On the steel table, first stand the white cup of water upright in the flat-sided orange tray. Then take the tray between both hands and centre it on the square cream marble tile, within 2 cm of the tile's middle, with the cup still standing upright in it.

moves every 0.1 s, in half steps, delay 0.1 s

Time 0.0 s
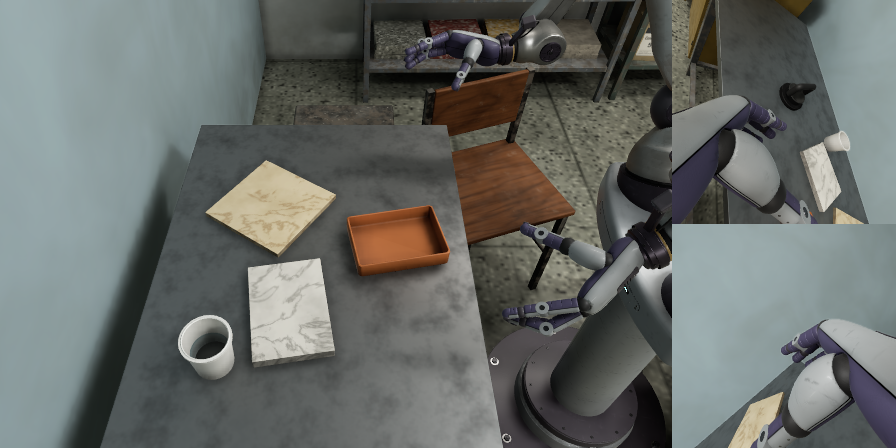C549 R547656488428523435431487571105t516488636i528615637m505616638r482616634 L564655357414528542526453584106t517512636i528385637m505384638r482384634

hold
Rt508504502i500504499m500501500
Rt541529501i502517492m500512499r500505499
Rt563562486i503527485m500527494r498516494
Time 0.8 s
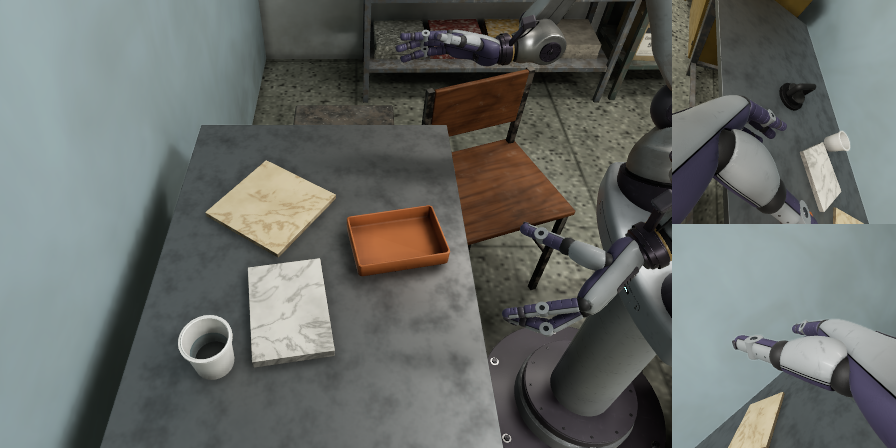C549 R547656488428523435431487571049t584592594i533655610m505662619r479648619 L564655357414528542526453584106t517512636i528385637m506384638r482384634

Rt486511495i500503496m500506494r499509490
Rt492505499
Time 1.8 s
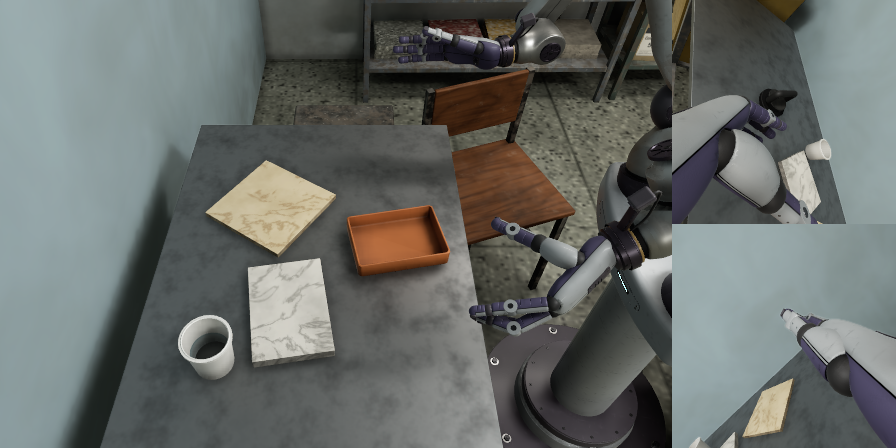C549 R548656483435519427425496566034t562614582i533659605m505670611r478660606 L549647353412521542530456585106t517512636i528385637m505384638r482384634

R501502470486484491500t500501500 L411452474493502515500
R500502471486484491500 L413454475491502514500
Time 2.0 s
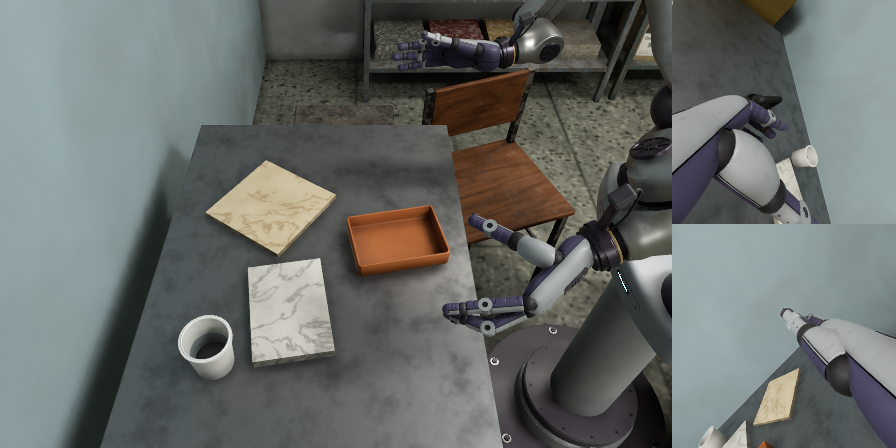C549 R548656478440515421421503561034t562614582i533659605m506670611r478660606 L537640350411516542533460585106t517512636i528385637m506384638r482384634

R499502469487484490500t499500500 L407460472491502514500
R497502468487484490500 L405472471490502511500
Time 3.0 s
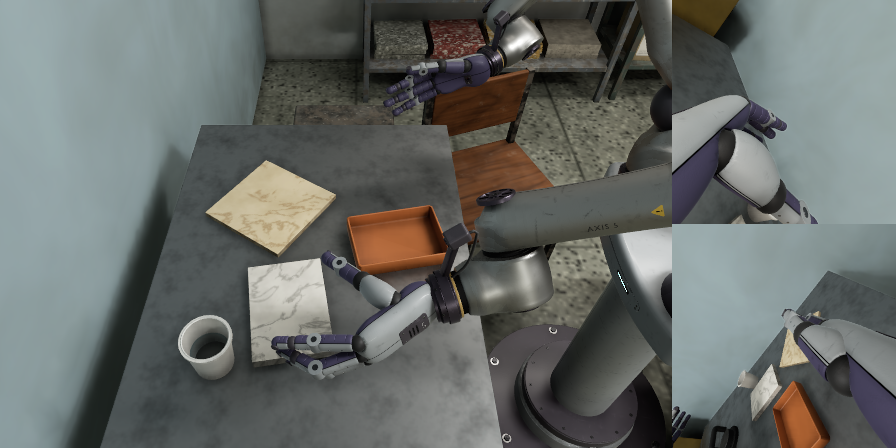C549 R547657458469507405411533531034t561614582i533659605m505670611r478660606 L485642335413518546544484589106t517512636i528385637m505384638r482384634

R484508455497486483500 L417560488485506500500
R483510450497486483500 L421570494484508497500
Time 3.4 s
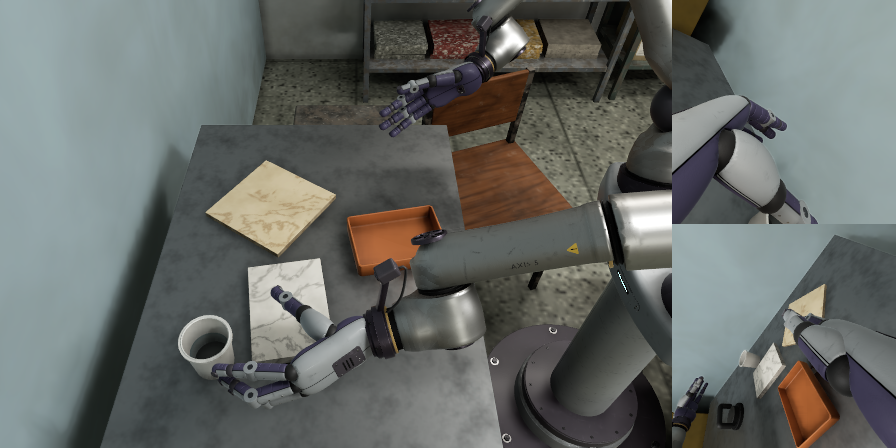C549 R544659449479507402413544522034t561614582i533659605m506670611r478660606 L470653333416524548548492587106t517512636i528385637m505384638r482384634

R479518446500490480500 L450592523484514492500
R482520450502492481500 L461588531486514491500
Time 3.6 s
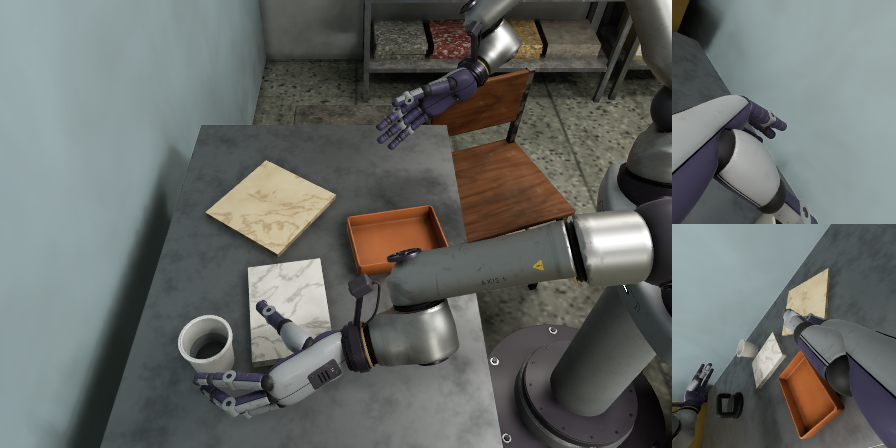C549 R542662442486508401416551517034t561614582i533659605m506670611r478660606 L462665334420530551553497585106t517512636i528385637m505384638r482384634

R483522457503494484500 L469580529486512491500
R486522469502496486500 L476566524487510494500
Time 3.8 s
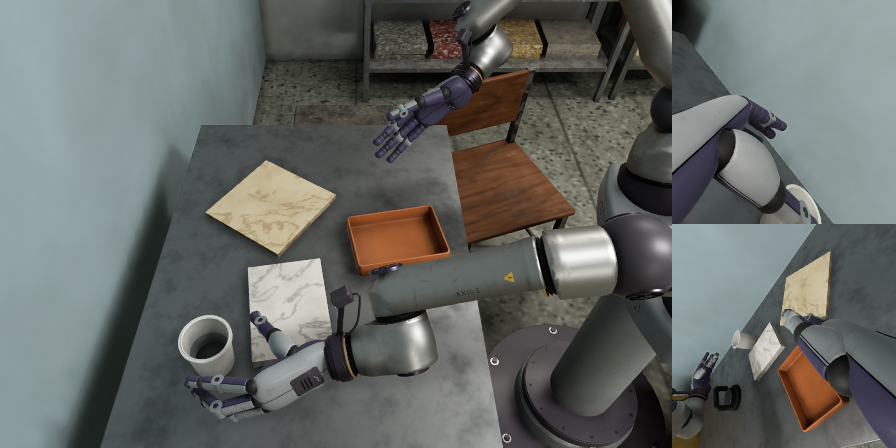C549 R540663438489510401418556515034t561614582i533659605m505670611r478660606 L459672337423534553557499582106t517512636i528385637m506384638r482384634

R491518481501498489500 L483546517493506497500
R496514489502500492500 L490532511495504497500
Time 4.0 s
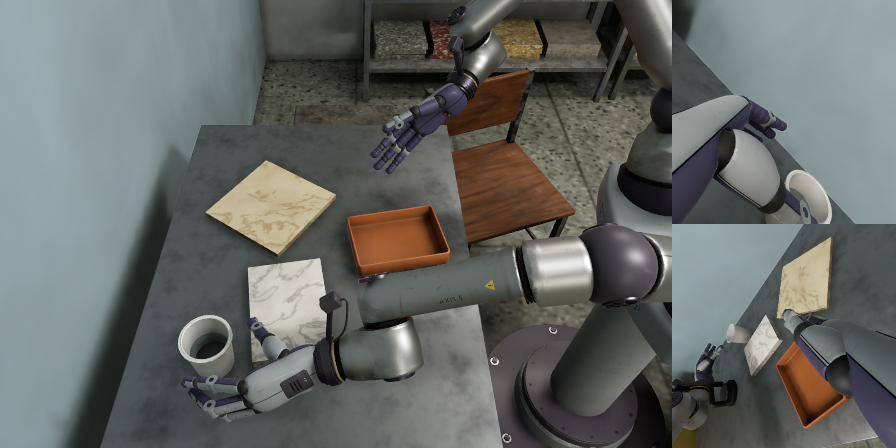C549 R539666434491511401422561514034t561614582i533659605m505670611r478660606 L456681340426539555560502580106t517512636i528385637m505384638r482384634

R497508496 L495514506
hold
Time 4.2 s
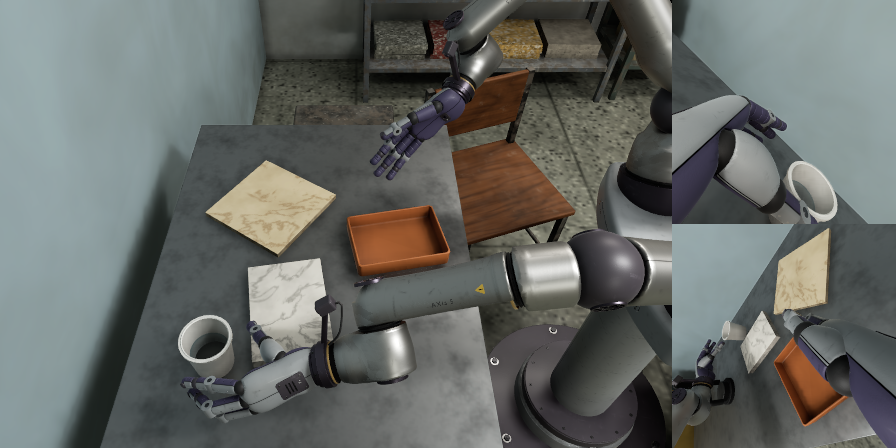C549 R538668433492512401423563514034t561614582i533659605m505670611r478660606 L455684341427541555561503579106t517512636i528385637m505384638r482384634

L500500500
hold
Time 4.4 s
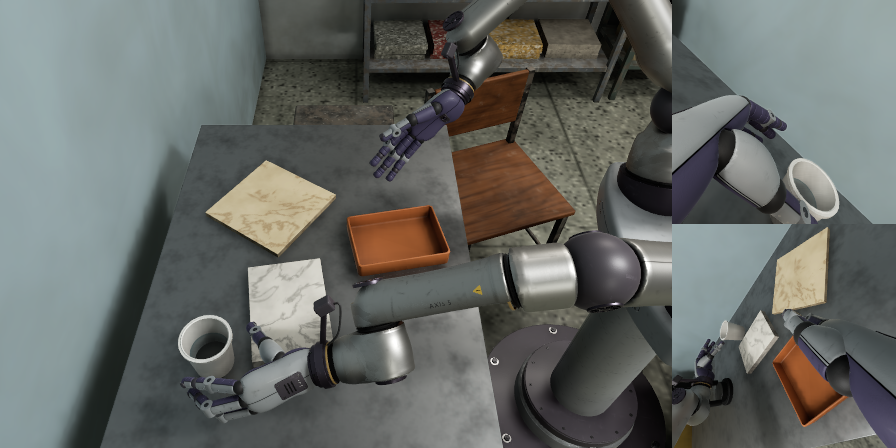C549 R538668433492512401424563514034t561614582i533659605m506670611r478660606 L455684341427541555561503579106t517512636i528385637m506384638r482384634

L500500500
L497506505
L492518512
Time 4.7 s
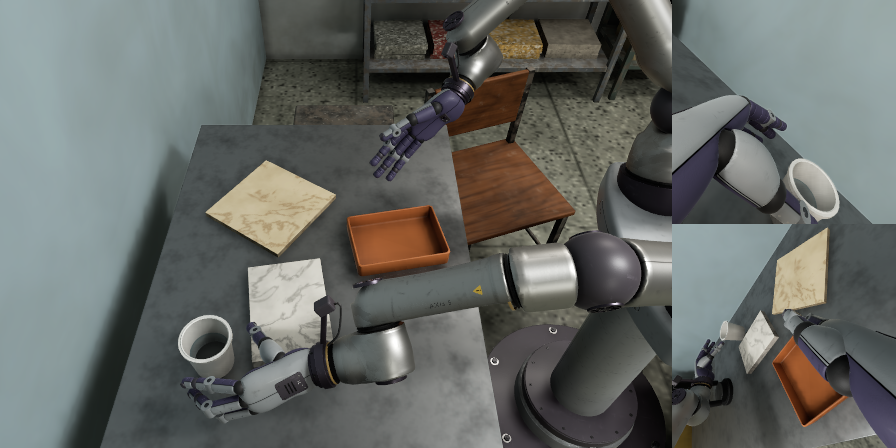C549 R538668433492512401423563514034t561614582i533659605m505670611r478660606 L455684341427541555561503579106t517512636i528385637m505384638r482384634

L486530520501502503500
L482542529499502506500
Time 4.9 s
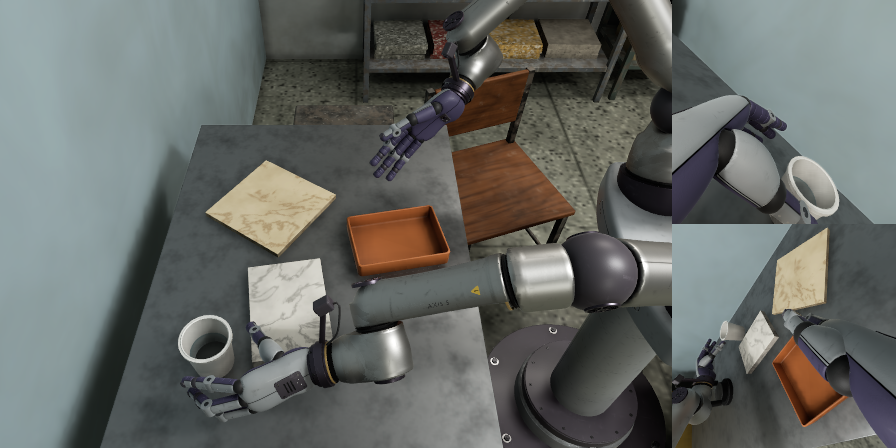C549 R538668433491512401423563514034t561614582i533659605m505670611r478660606 L454687343427541555561503579106t517512636i528385637m506384638r482384634

L475542535499500511500
L470532537499498511500
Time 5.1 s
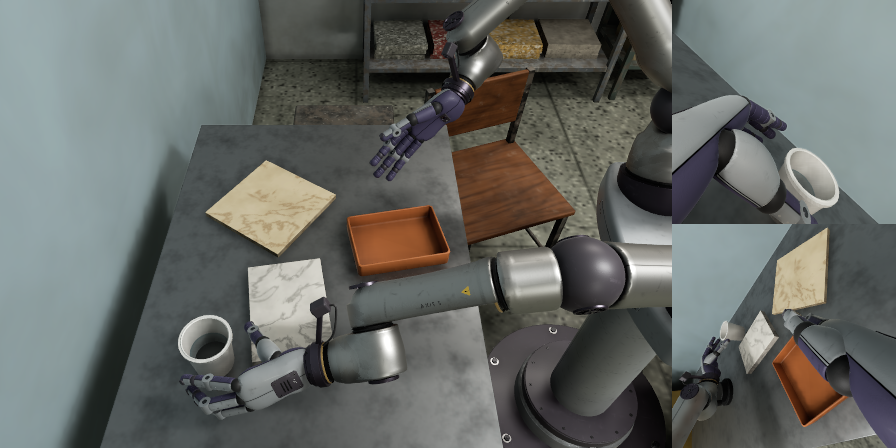C549 R538668433491512401423563514034t561614582i533659605m506670611r478660606 L451691346427539556562505578106t517512636i528385637m505384638r482384634

L475522530500500509500
L484512519501500507500
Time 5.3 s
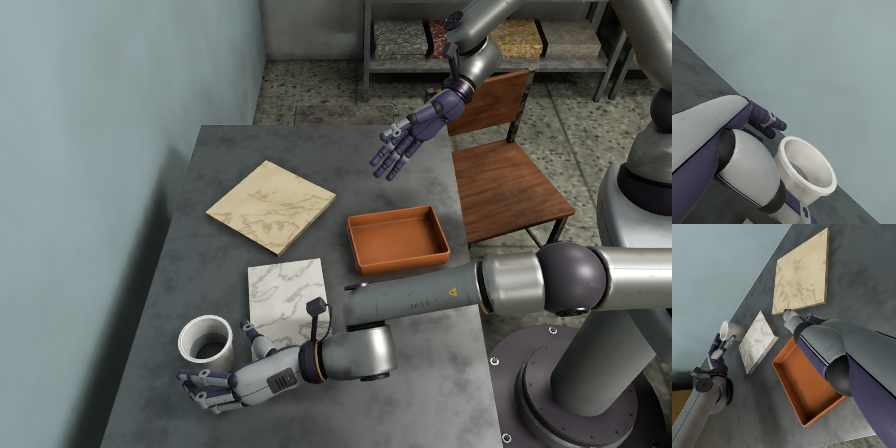C549 R538668433491512401423563514034t561614582i533659605m505670611r478660606 L449694349425537555561507579106t517512636i528385637m506384638r482384634

L491506509
L496502505
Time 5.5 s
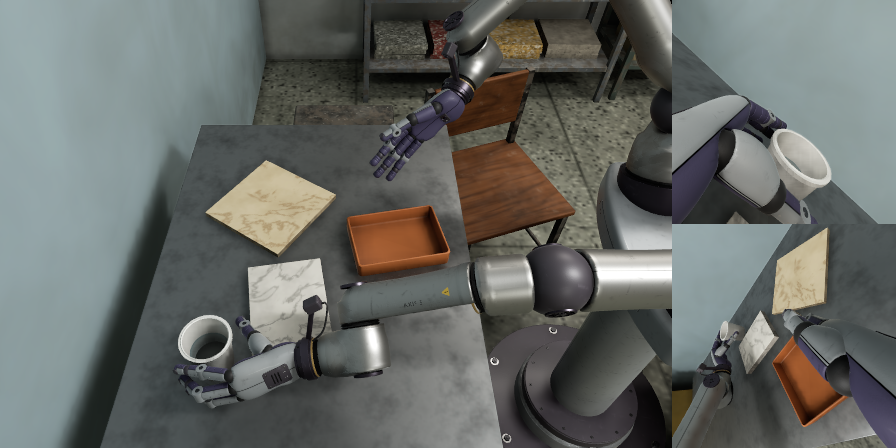C549 R538668433491512401423563514034t561614582i533659605m506670611r478660606 L447695351424534555561508579106t517512636i528385637m505384638r482384634

hold
hold
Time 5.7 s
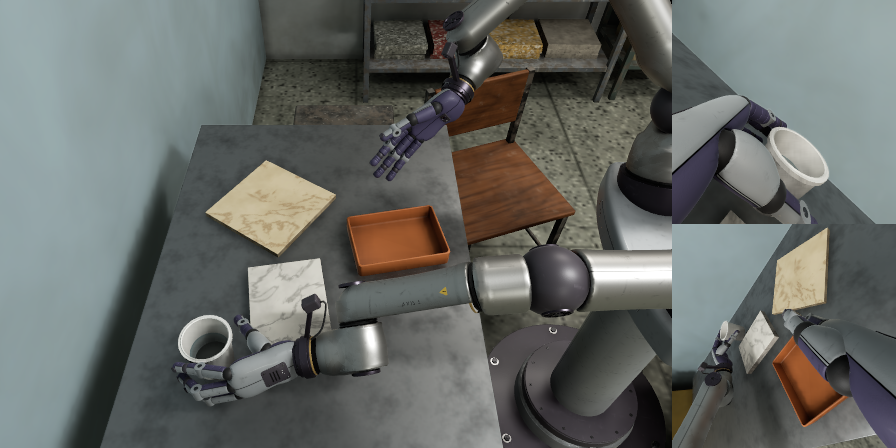C549 R538668433491512401423563514034t561614582i533659605m506670611r478660606 L446695352424534555561508579106t517512636i528385637m505384638r482384634

Lr500501500
L500500500t500494501i499506501m500506500r501506500
Lt500489501i499511501m500512500r501512500
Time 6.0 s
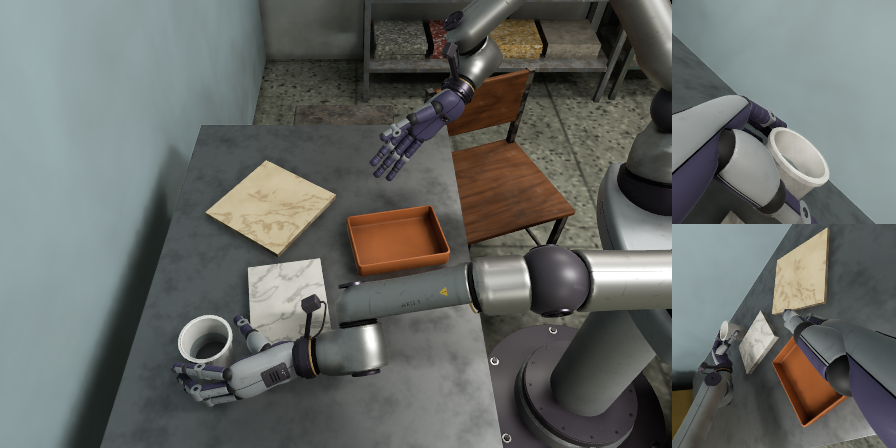C549 R538668433491512401423563514034t561614582i533659605m506670611r478660606 L446695352424534555561508579106t517511636i528387638m506385638r483386634

Lt500488501i499513500m500512500r501512500
Lt500488500i499511500m500512500r501512500
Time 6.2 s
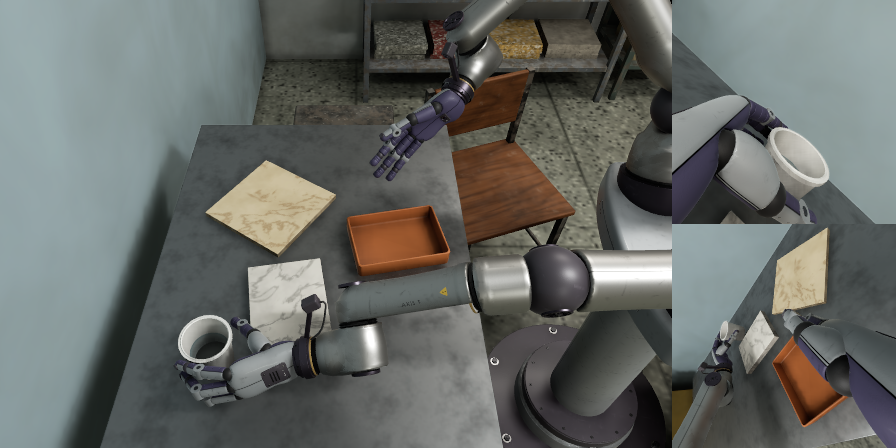C549 R538668433491512401423563514034t561614582i533659605m506670611r478660606 L446695352424534555561508579090t517502637i527396638m505395638r483395634

Lt500489500i499510500m500512500r501512500
Lt500489500i499512500m500512500r501512500
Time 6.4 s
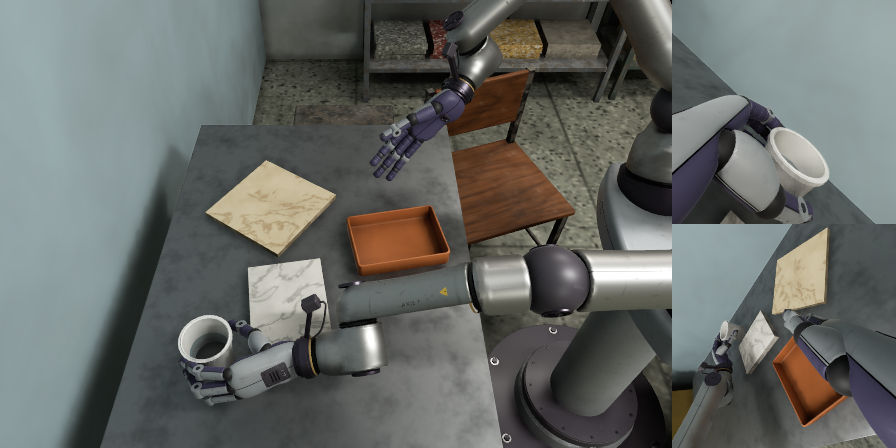C549 R538668433491512401423563514034t561614582i533659605m505670611r478660606 L446695352424534555561508579077t517495637i527401638m506402638r484402634

Lt499500500i500499500m500499500r500504500
Lt500497500i500499500m500497500
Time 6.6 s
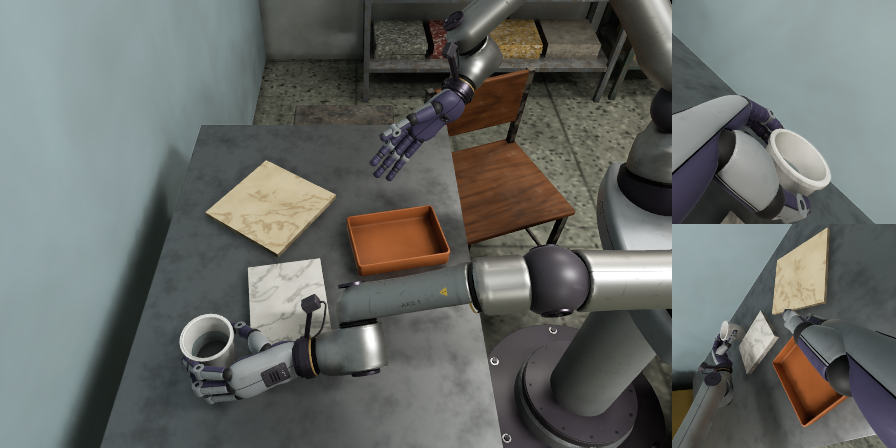C549 R538668433491512401423563514034t561614582i533659605m505670611r478660606 L446695352424534555561508579072t517494637i527404638m505406638r484408634

Lt500491500i500502500m500498499
Lt501488500i500506500m500502500
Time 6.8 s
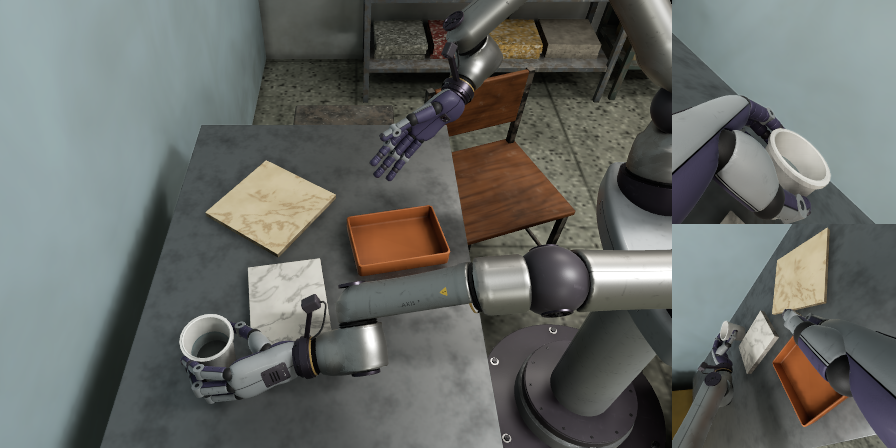C549 R538668433491512401423563514034t561614582i533659605m506670611r478660606 L446695352424534555561508579073t517492637i527402638m505403638r484406634

hold
Lt500488499i499510500m500505500r500503500
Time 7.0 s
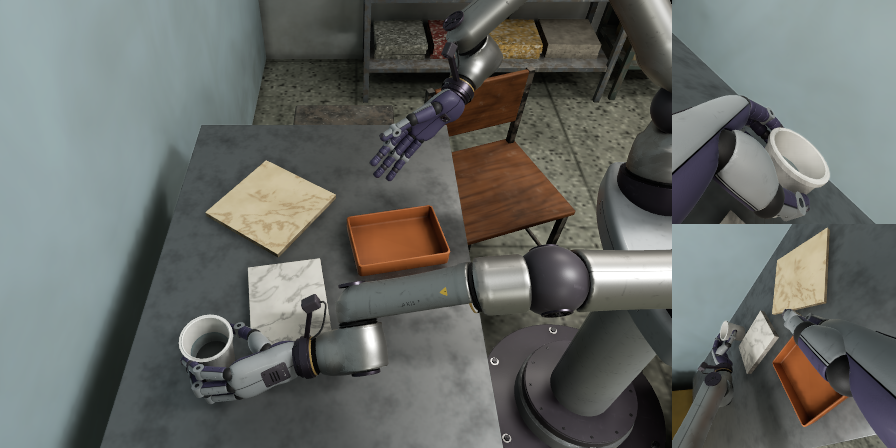C549 R538668433491512401423563514034t561614582i533659605m506670611r478660606 L446695352424534555561508579071t517490637i527402638m506404638r484406634

Li499511500
Lr500503500
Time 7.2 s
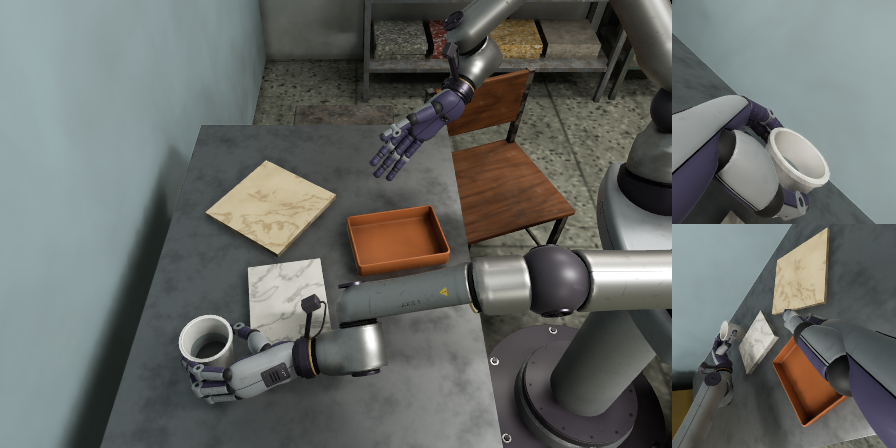C549 R538668433491512401423563514034t561614582i533659605m505670611r478660606 L446695352424534555561508579069t516490637i527403638m506405638r485408634

Lt501488499r500502500
hold
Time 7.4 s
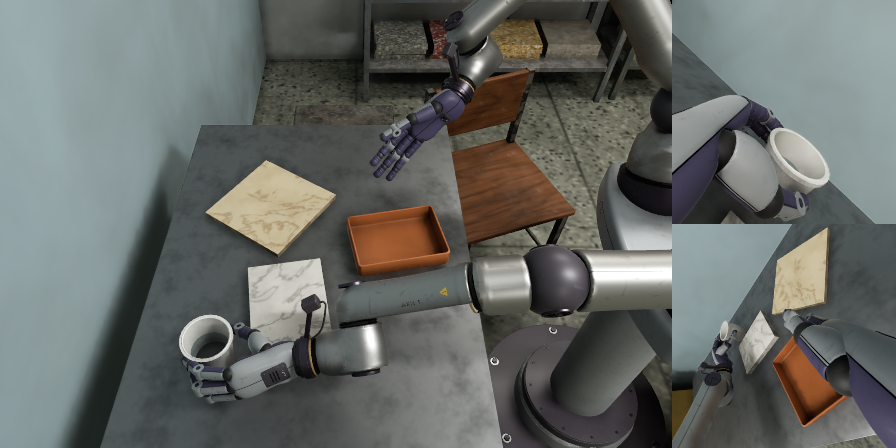C549 R538668433491512401423563514034t561614582i533659605m505670611r478660606 L446695352424534555561508579069t516490637i527403638m506405638r485409634

hold
hold
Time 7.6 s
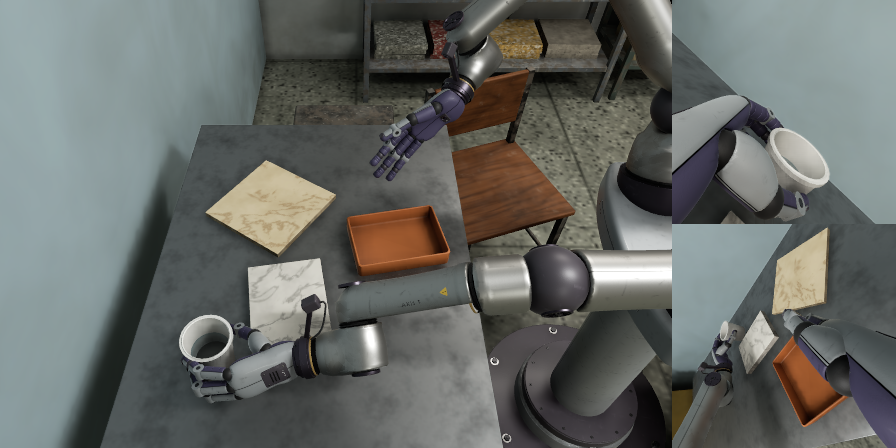C549 R538668433491512401423563514034t561614582i533659605m505670611r478660606 L446695352424534555561508579069t516490637i527403638m506405638r485409634

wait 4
L500496500
L500490500500502500500
L500478500499506502500
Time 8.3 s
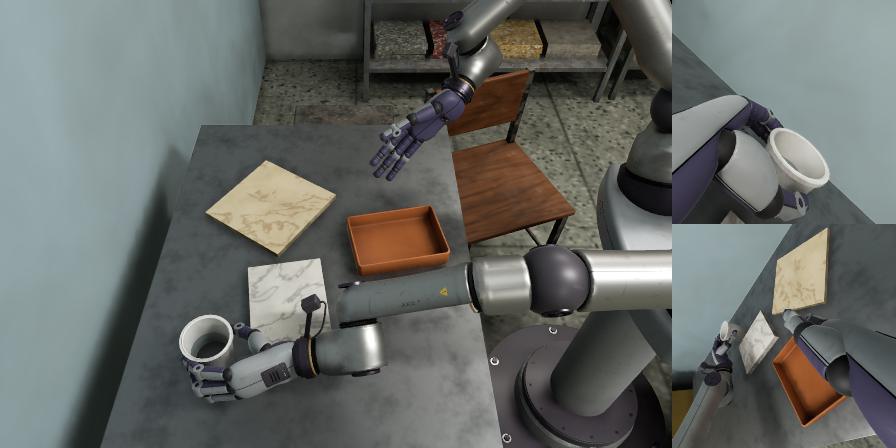C549 R538668433491512401423563514034t561614582i533659605m506670611r478660606 L446695352424534556561508579069t516490637i527403638m505405638r485410634

L502466501499508502500
L507456503500510500500
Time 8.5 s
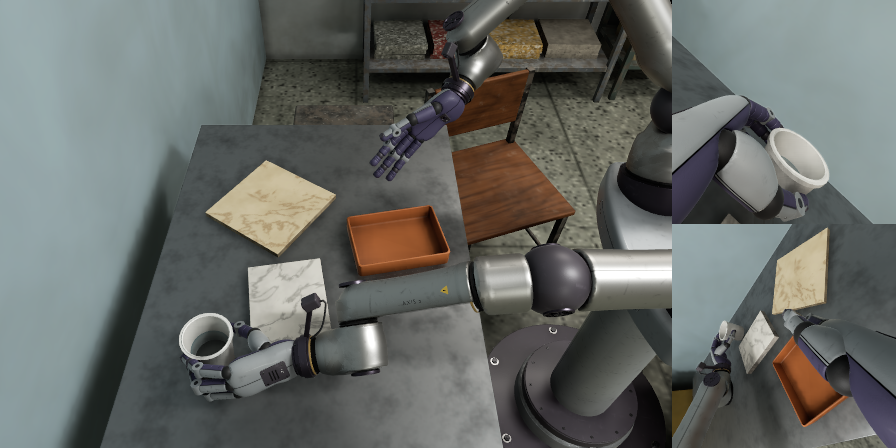C549 R538668433491512401423563514034t561614582i533659605m505670611r478660606 L446692352425534557563509577069t516490637i527403638m506405638r485410634

L513452510500514500500
L515462511500512500500
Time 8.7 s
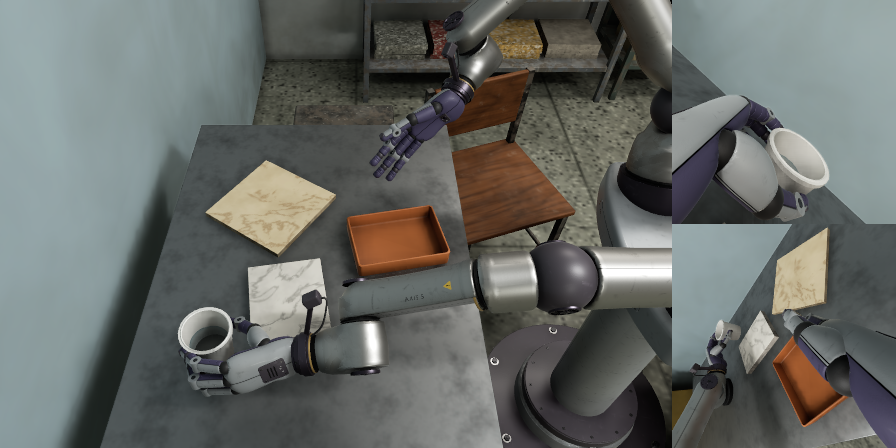C549 R538668433492512401423563514034t561614582i533659605m506670611r478660606 L447689352427534560565509575069t516490637i527403638m505405638r485410634

L513476510500510500500
L510488507
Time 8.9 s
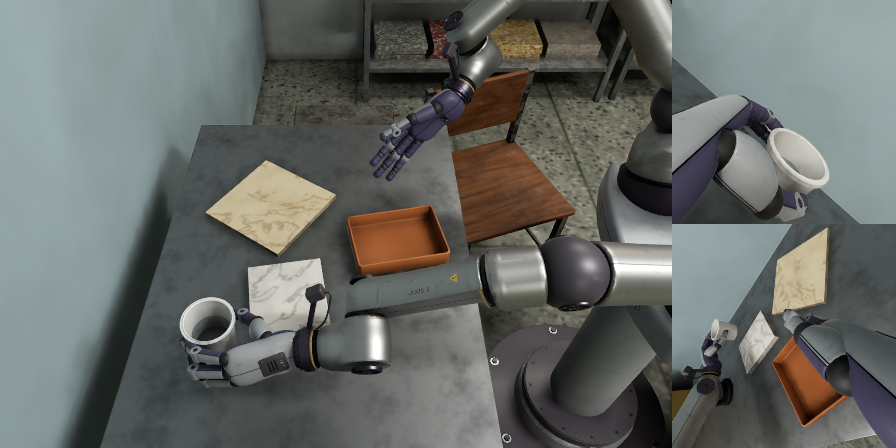C549 R538668433492512401423563514034t561614582i533659605m505670611r478660606 L449684354430534563569509572069t516490637i527403638m506405638r485410634

L504496502t503488500
hold
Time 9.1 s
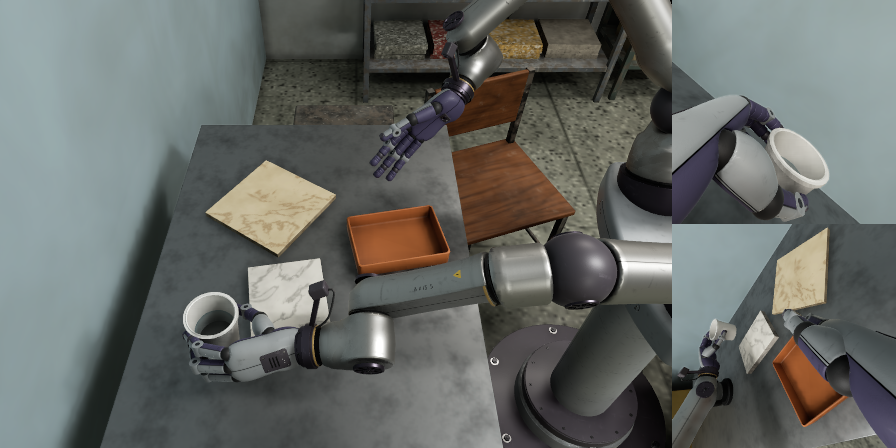C549 R538668433492512401423563514034t561614582i533659605m505670611r478660606 L450683355432534565571509570069t516490637i527403638m505405638r485410634

hold
hold
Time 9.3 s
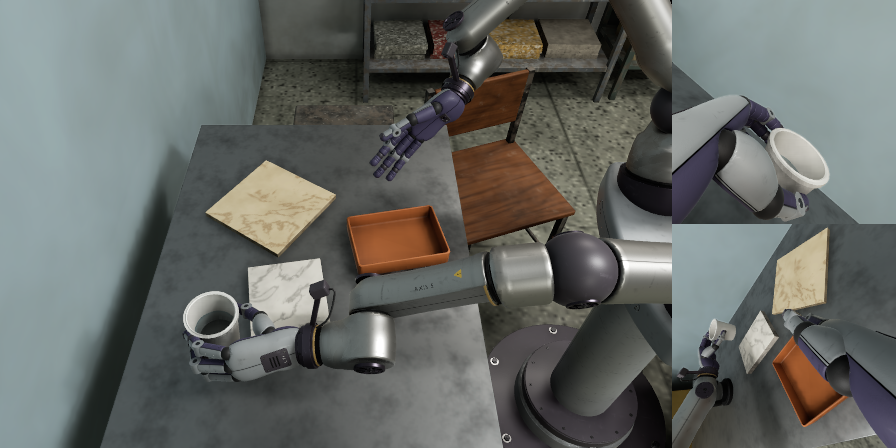C549 R538668433492512401423563514034t561614582i533659605m505670611r478660606 L450683355432534565571509570069t516490637i527404638m506406638r485410634

L504500502500502500500
L508500506500504500500
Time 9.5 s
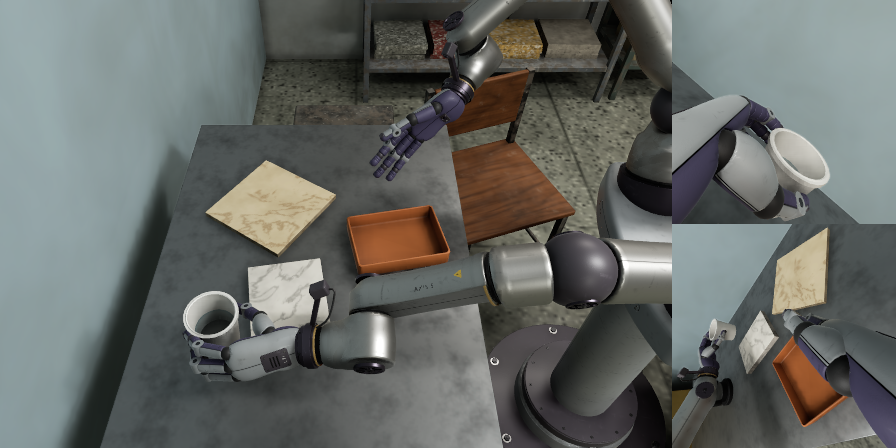C549 R538668433491512401423563514034t561614582i533659605m505670611r478660606 L450683355432534565571509570069t516490637i527404638m505406638r485410634

L518498513500510500500
L531496523500514500500
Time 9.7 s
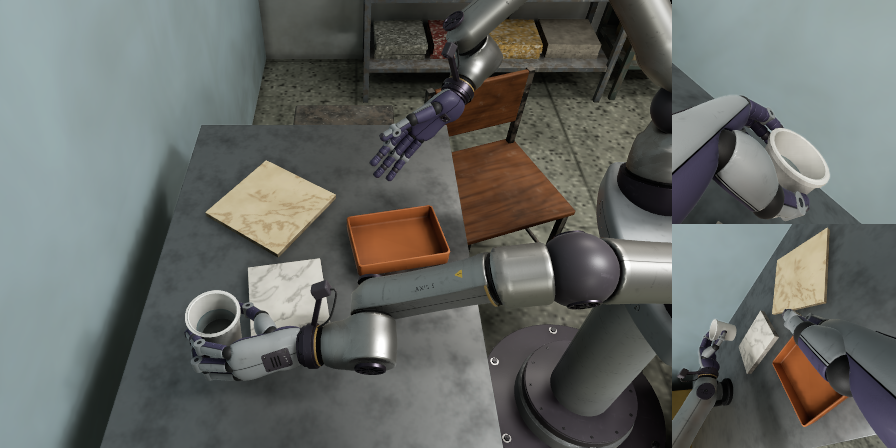C549 R538668433492512401423563514034t561614582i533659605m505670611r478660606 L451683355433534566572509569069t517490637i527404638m506406638r485410634

L548496535500518500500
L559496548500520500500
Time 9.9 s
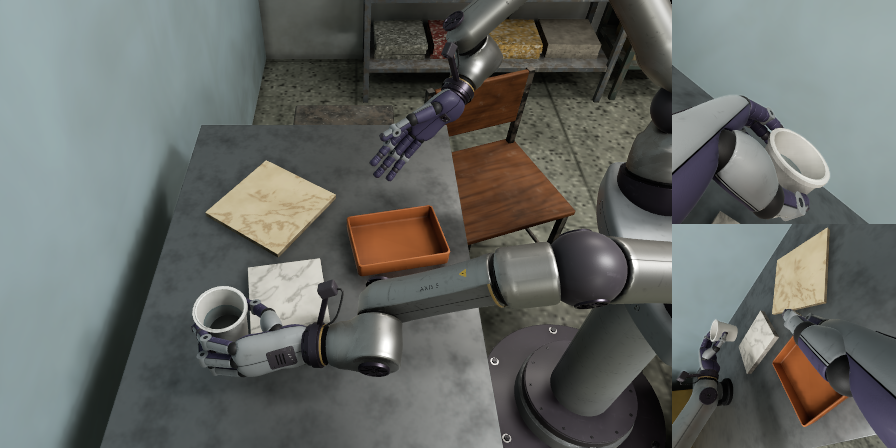C549 R538668433492512401423563514034t561614582i533659605m506670611r478660606 L454683358436534569575509566069t517490637i527404638m505406638r485410634

L570496554500520500500
L576494560500520500500
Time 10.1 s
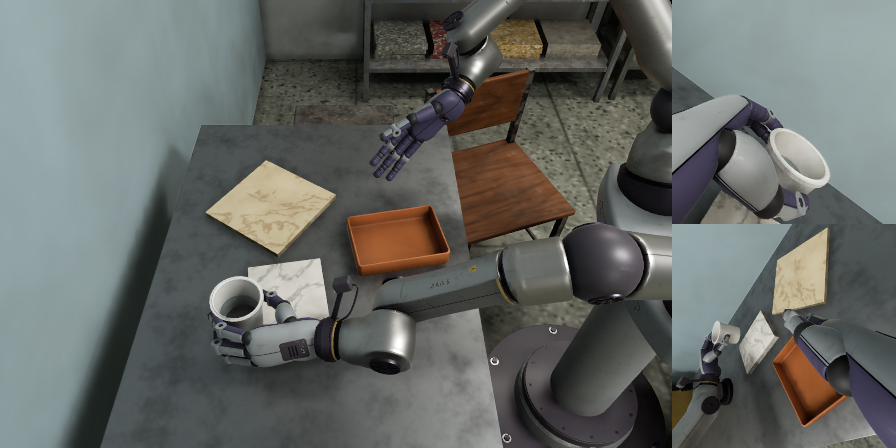C549 R538668433492512401423563514034t561614582i533659605m505670611r478660606 L463682364442534574580509559069t517490637i527404638m505406638r485410634

L578496560500520500500
L581496562500518500500
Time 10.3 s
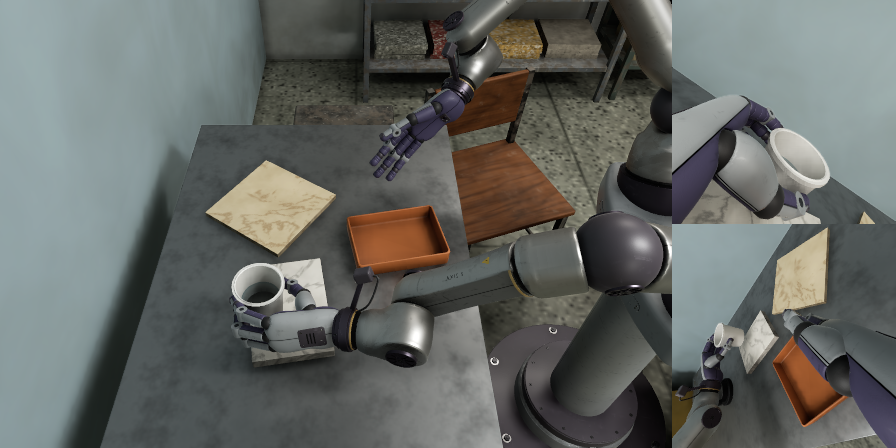C549 R538668433492512401423563514034t561614582i533659605m505670611r478660606 L472682371447534578584509553069t517490637i527404638m505406638r485410634

L581496564500516500500
L581494564500516500500
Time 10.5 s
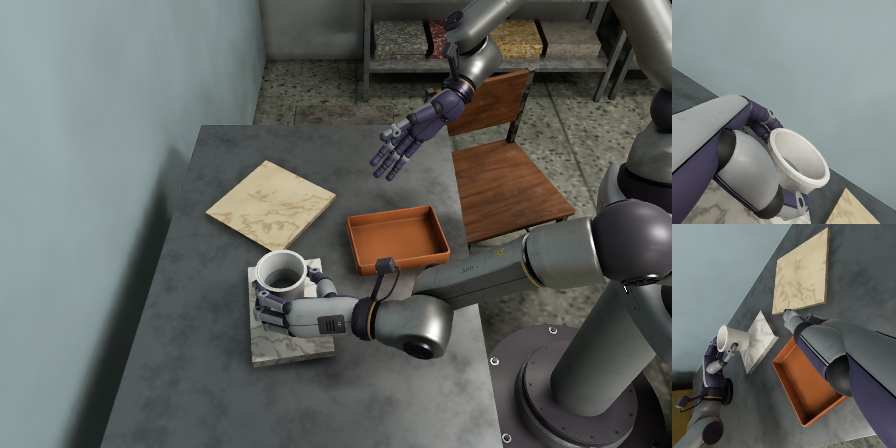C549 R538668433492512401423563514034t561614582i533659605m505670611r478660606 L481681378452534581587509548069t517490637i527404638m506406638r485410634

L577496562500516500500
L577496562500514500500
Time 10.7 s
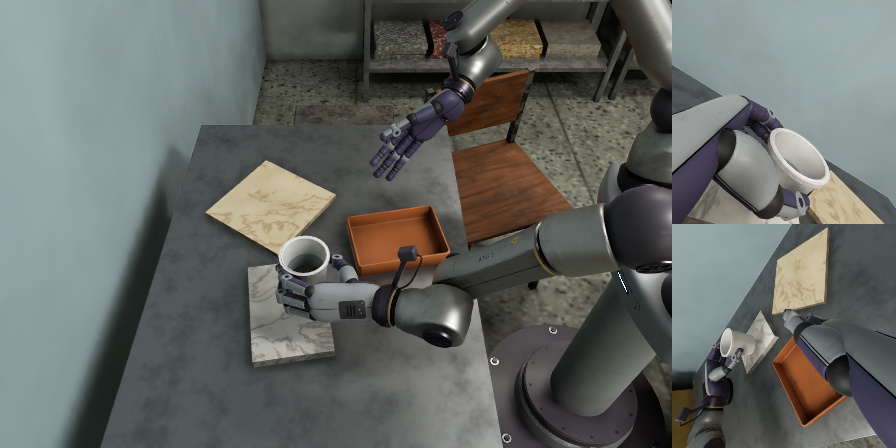C549 R538668433492512401423563514034t561614582i533659605m506670611r478660606 L487681383455534583589509544069t517490637i527404638m505406638r485410634

L578496560500512500500
L580496561501512498500
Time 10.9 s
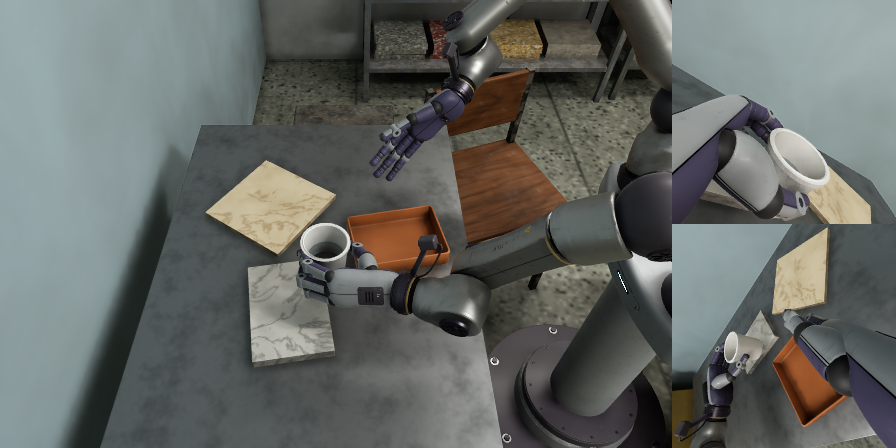C549 R538668433492512401423563514034t561614582i533659605m506670611r478660606 L496681390459534585591509540069t517490637i527404638m505406638r485410634

L581496564501514498500
L577496562500512500500
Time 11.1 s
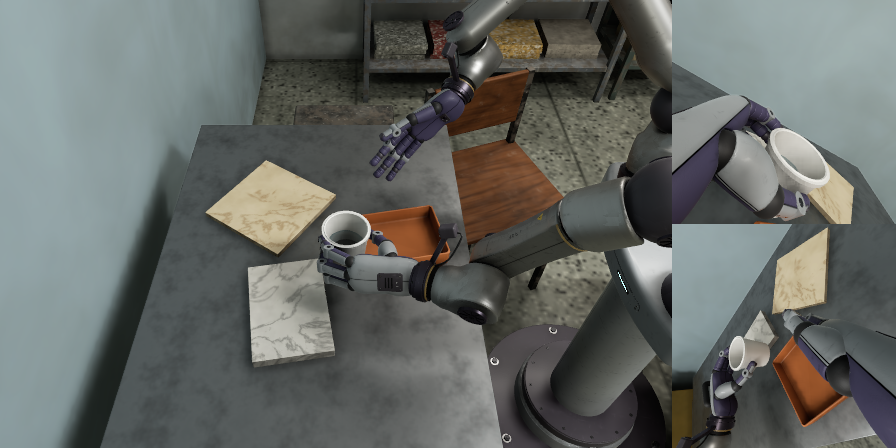C549 R538668433492512401423563514034t561614582i533659605m505670611r478660606 L507680398464534587593509535069t517490637i527404638m506406638r485410634

L575500561500512500500
L570508557500510500500
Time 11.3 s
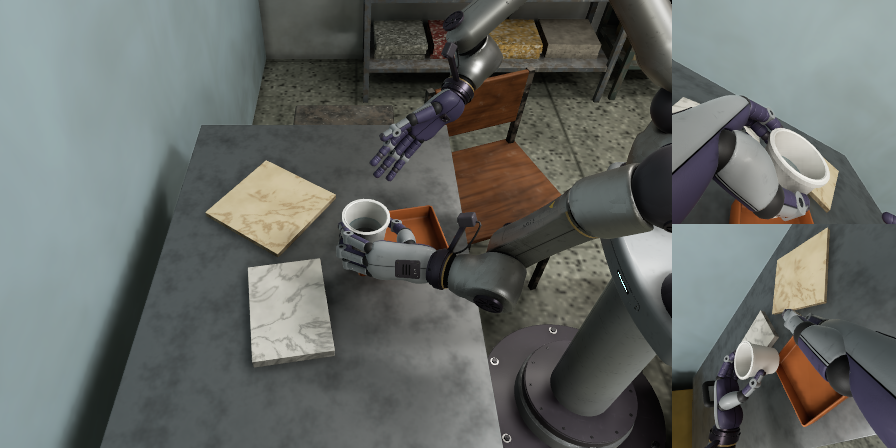C549 R538668433492512401423563514034t561614582i533659605m506670611r478660606 L516680404467534588594509532069t517490637i527404638m506406638r485410634

L557526544500508500500
L540544532500506500500
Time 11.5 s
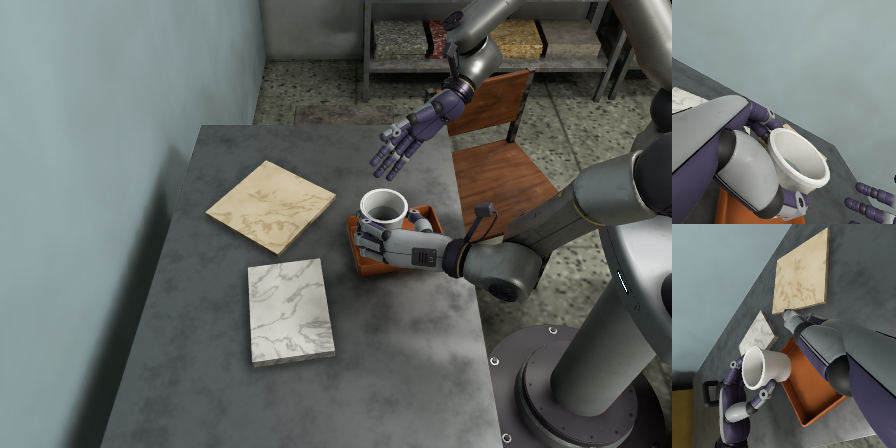C549 R538668433492512401423563514034t561614582i533659605m505670611r478660606 L523681410470534589595509528069t517490637i527404638m505406638r485410634

L524552520
L511548510
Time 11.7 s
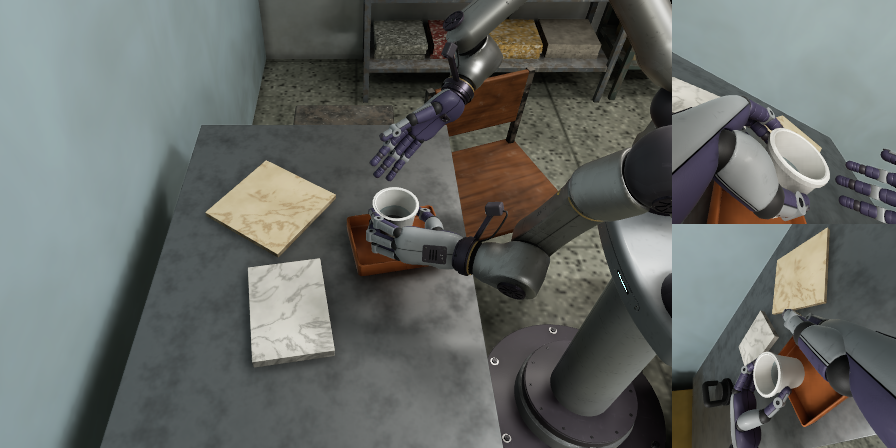C549 R538668433492512401423563514034t561614582i533659605m506670611r478660606 L527685413471534589596509527069t517490637i527404638m506406638r485410634

L504540502500502500500
L500530500
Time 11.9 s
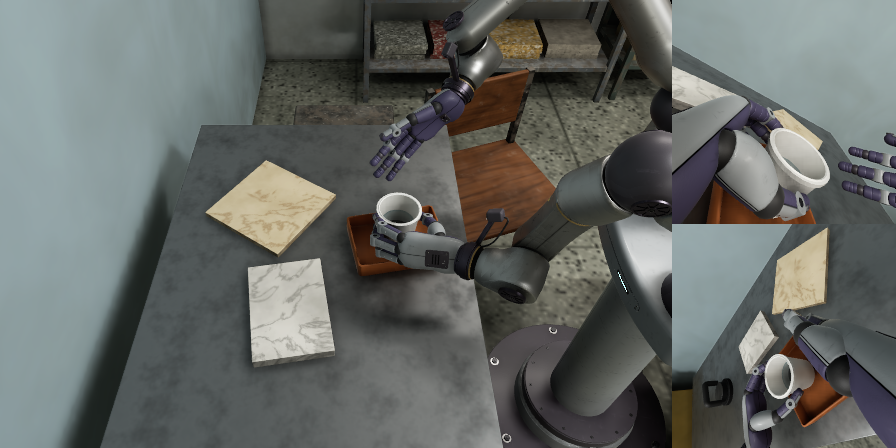C549 R538668433491512401423563514034t561614582i533659605m505670611r478660606 L528690414472534590596509527069t517490637i527404638m505406638r485410634

L500518500
L500508500
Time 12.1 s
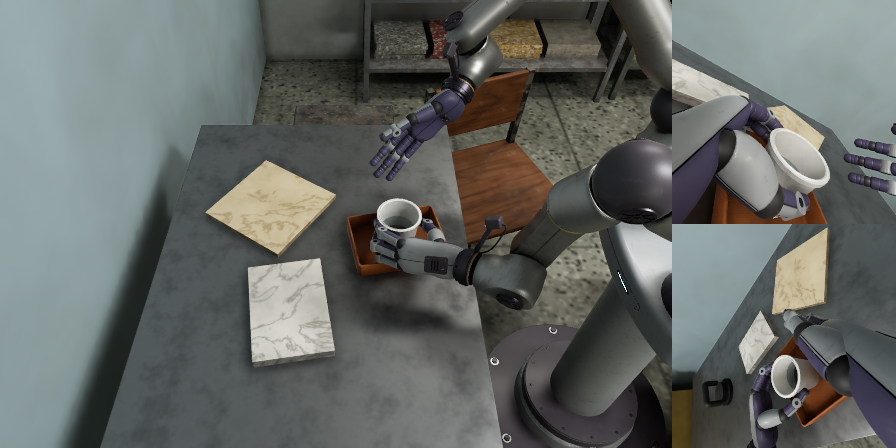C549 R538668433491512401423563514034t561614582i533659605m505670611r478660606 L528694414472534590596509526069t517490637i527404638m506406638r485410634

L501504498
hold
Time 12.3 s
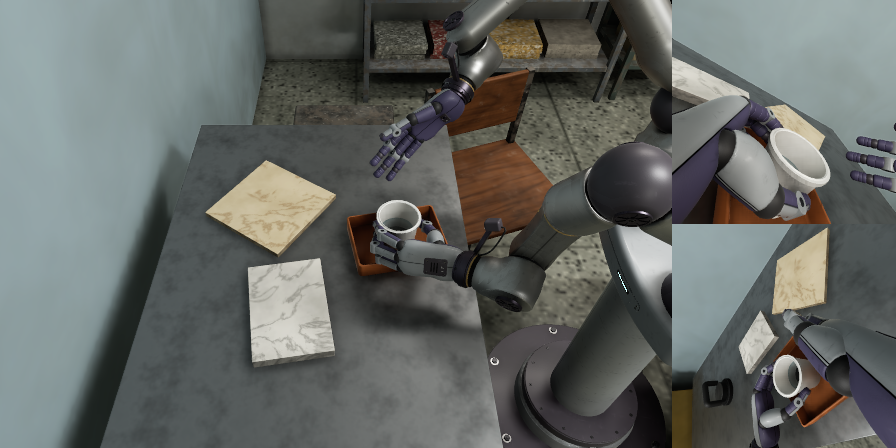C549 R538668433491512401423563514034t561614582i533659605m506670611r478660606 L528694414472534590596509526069t518490637i527404638m506406638r485410634

L500502500
Lt499487499m500503499
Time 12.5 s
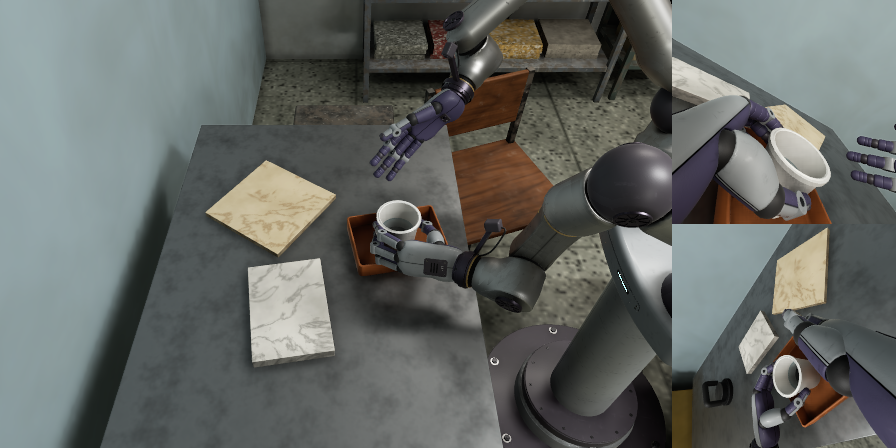C549 R538668433491512401423563514034t561614582i533659605m505670611r478660606 L528694414472534590596509526069t518490637i527404638m506406638r485410634

Lt499490499i500507500m500502499
Lt500497500i500502500m500501500
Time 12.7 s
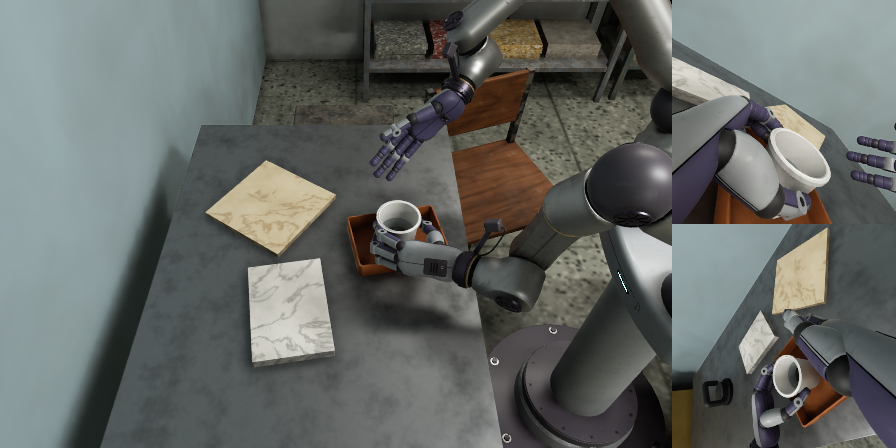C549 R538668433491512401423563514034t561614582i533659605m506670611r478660606 L528694414472534590596509526069t518490637i527404638m506406638r485410634

Lt500501500i500499500m500499500r500499500
Lt500501500i500499500m500498500r500498500
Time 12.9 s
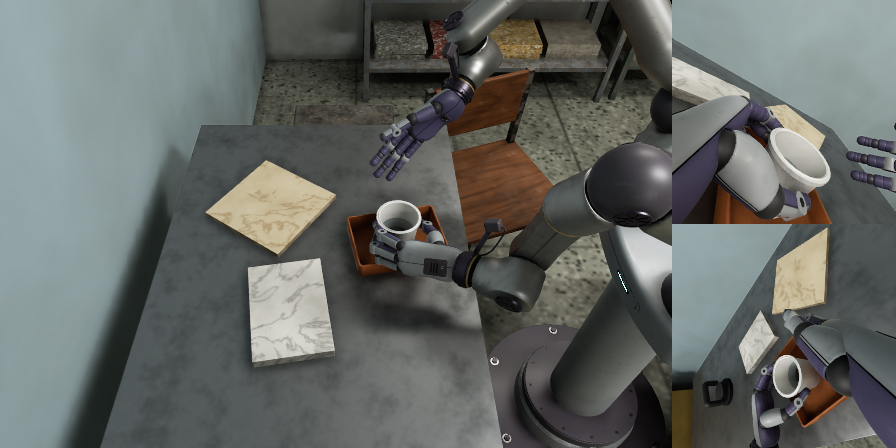C549 R538668433491512401423563514034t561614582i533659605m505670611r478660606 L528694414472534590596509526071t518491637i527403638m505405637r485410634

L500502500t500502500i500498500m500498500r500497500
Lt500502500i500498500m500497500r500497500
